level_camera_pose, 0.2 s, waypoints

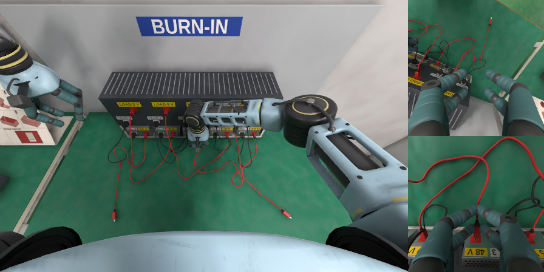R -20 603 352, 2 100 6, -100 2 -1, 0, tips 19 -2 130, 19 6 131, -19 12 131, -19 -9 130. L -348 302 265, 0 100 0, -91 0 -42, 28, tips 18 22 131, 19 -22 131, -19 -22 131, -19 22 131. Base. Head 0 57. Camera 685, 0 84 55, 100 0 0
R495651338502600506400502499000t500500500i500500500m500500500r500500500 L413576316500600500409500458028t500500500i500500500m500500500r500500500 B500500500 E500500

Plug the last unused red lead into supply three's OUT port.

R495658342502600507400502499000t500538464i500451436m500449441r500548440 L413576316500600500409500458029
